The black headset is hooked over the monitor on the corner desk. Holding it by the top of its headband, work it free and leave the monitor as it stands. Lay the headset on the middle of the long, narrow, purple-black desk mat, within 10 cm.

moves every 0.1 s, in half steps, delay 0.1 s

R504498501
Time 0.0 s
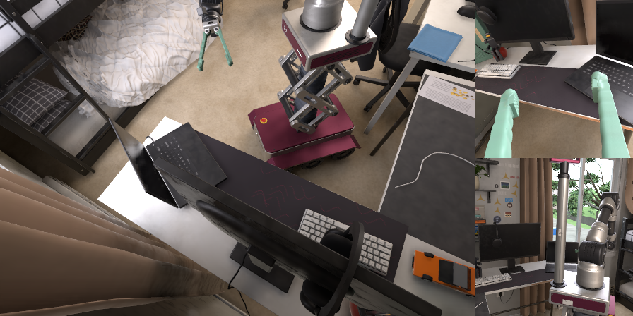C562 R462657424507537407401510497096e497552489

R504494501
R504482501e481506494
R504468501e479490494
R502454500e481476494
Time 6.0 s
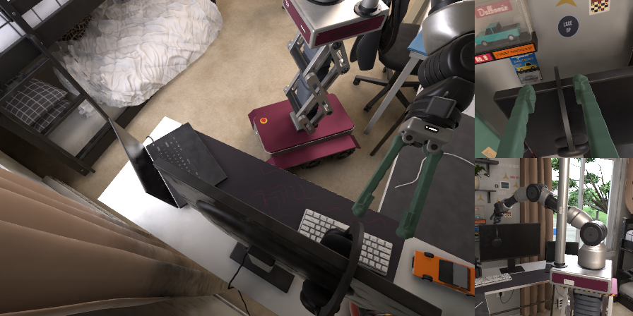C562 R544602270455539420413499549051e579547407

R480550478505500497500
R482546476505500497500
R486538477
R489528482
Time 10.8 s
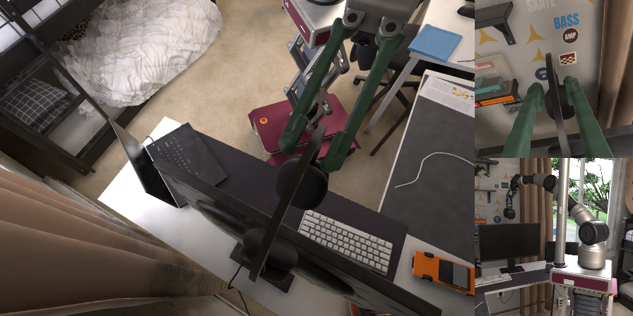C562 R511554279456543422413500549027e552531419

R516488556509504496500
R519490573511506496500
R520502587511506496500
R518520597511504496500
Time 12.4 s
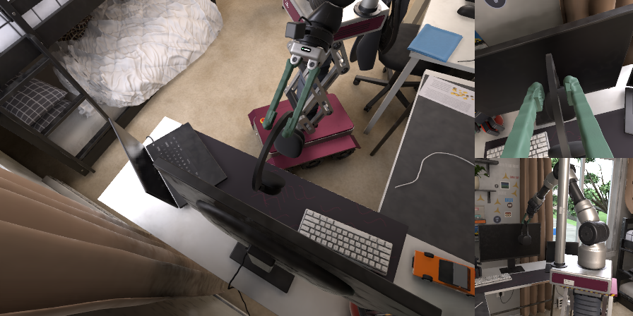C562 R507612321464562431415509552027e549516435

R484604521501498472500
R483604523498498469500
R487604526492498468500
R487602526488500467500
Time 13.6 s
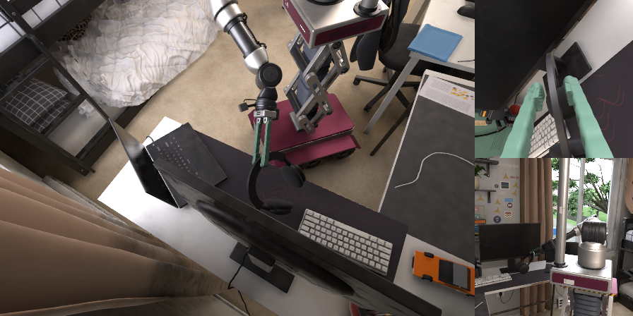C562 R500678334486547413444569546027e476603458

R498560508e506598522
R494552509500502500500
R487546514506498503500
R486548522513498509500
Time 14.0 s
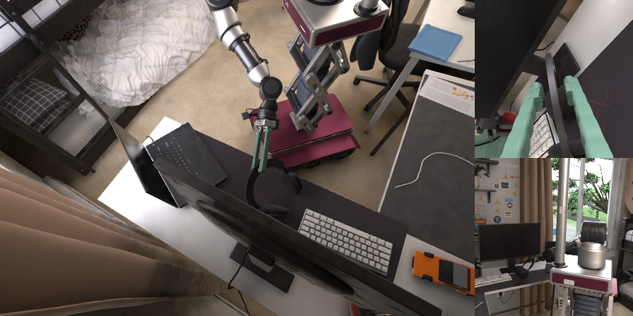C562 R497689336483545412445570547027e477617462

R482548521518498514500
R482550521522498514500
R482544517522498514500
R482538519520498514500
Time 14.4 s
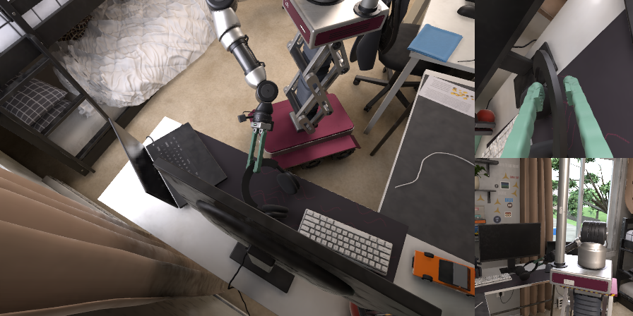C562 R492699340479553418438558553026e477614459

R484540519520498514500
R484540517519500516500
R487542516521500516500e516480458
R489542514519498516500e518484457
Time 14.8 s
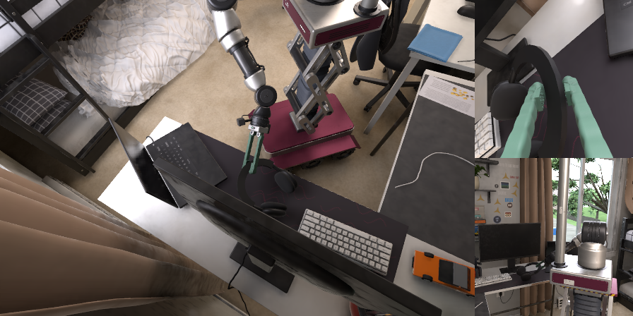C562 R488707343474561425433545559025e479609453

R491542513517498516500
R496540511517498516500
R502536509518496514500
R505536507518496514500
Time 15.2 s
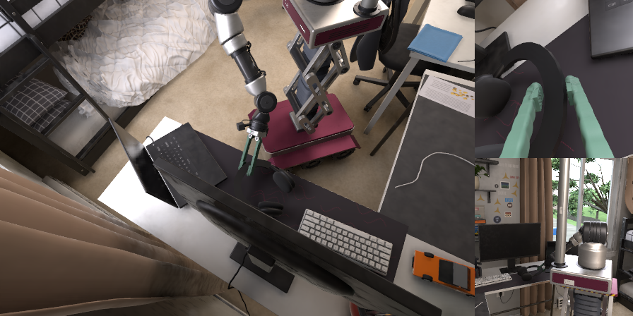C562 R485715345470566431430534563030e482608446

R509536506515496515500
R507534505513498515500
R509530504514498513500
R511524504512496510500
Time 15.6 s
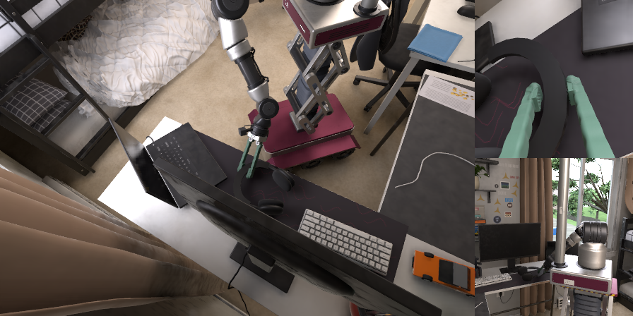C562 R485721346466570437428524565032e486609440

R510514502
hold
hold
R506502501501498504500
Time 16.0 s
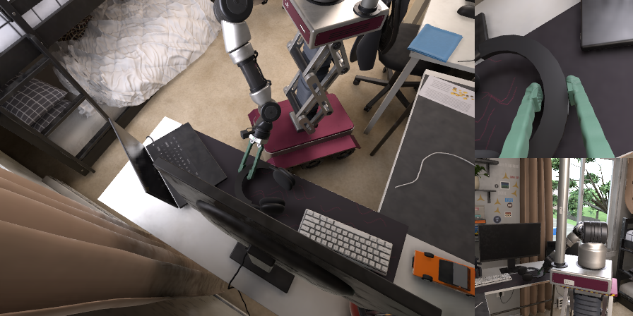C562 R485723346465571439427520565032e487609438

hold
R506502501502498502510
R508498502502498502506
R506492501500500502515
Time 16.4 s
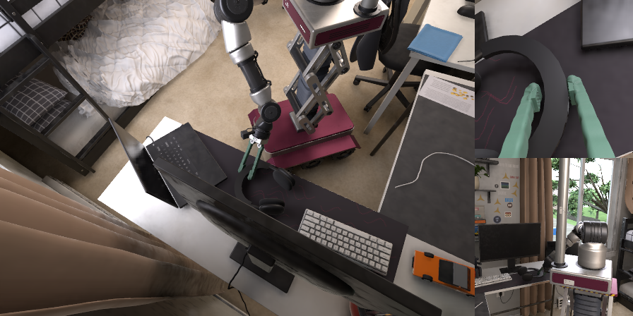C562 R485723346465571439427519565039e488608438

R504492501500500502500
hold
hold
R504496503
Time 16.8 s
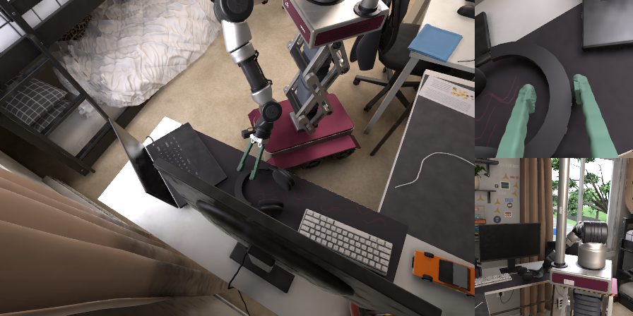C562 R486722346464571439426519565050e488608437

R507484507
R508468512e493476507
R513448519e488458512
R516430525500500500524e484444517
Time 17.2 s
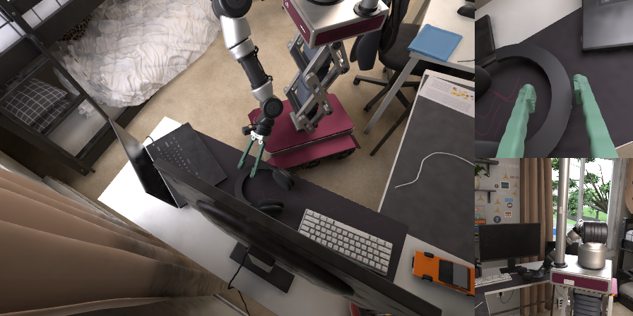C562 R487715349464570439426519565050e486601439

R519420530
R521410530500500500538
R521422530
R518432524500500500506
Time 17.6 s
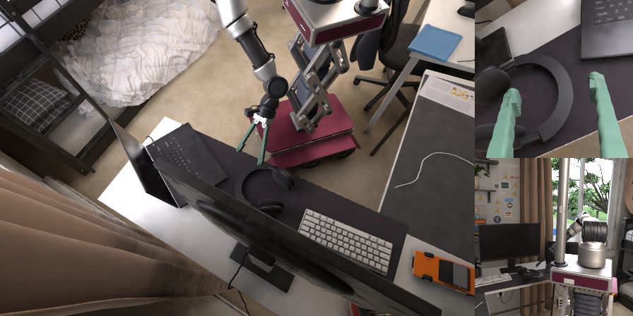C562 R491697355464570438426519565090e483585443

R513452517
R510468510
R507484505
hold
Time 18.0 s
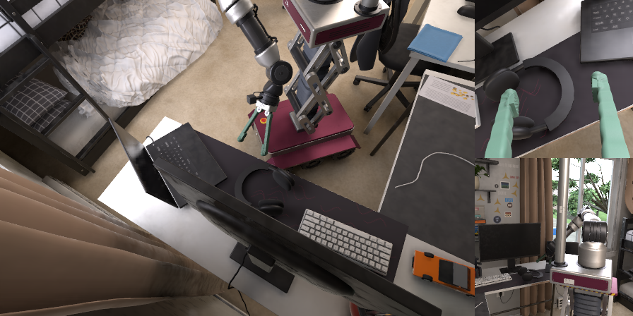C562 R492690358464570438426519565095e483578445

hold
hold
hold
hold
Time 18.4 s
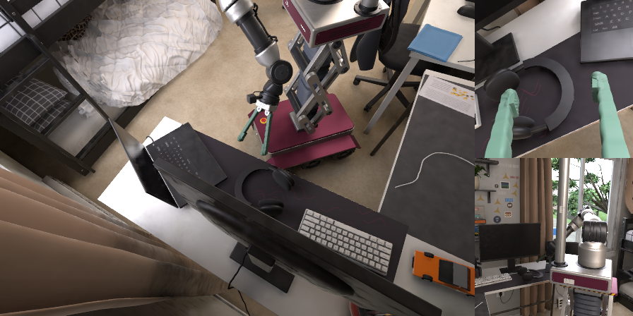C562 R492690358464570438426519565095e483578445

hold
hold
hold
hold
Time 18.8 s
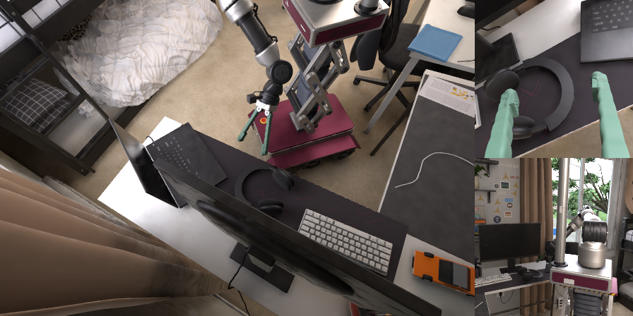C562 R492690358464570438426519565095e483578445

hold
hold
hold
hold
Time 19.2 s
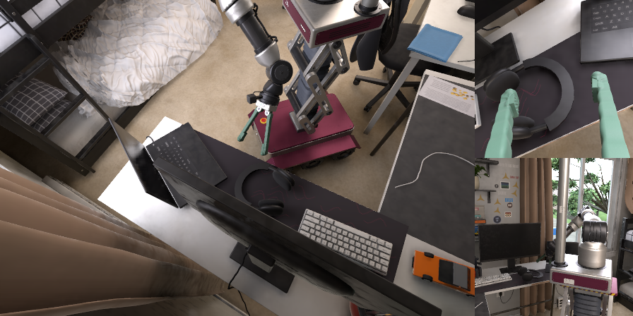C562 R492690358464570438426519565095e483578445

hold
hold
hold
hold
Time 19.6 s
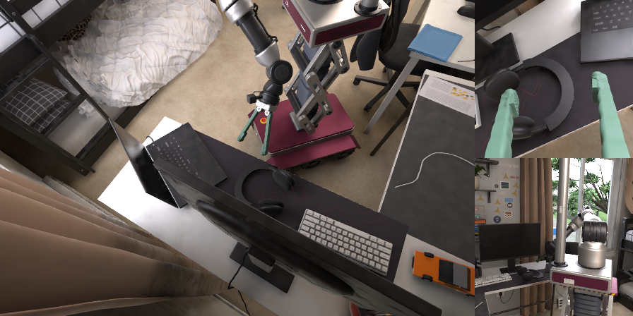C562 R492690358464570438426519565095e483578445

hold
hold
hold
hold
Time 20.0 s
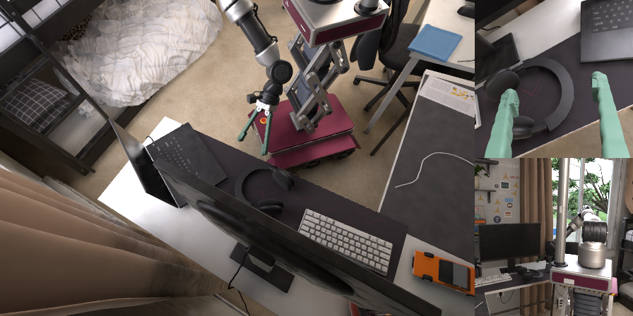C562 R492690358464570438426519565095e483578445

done
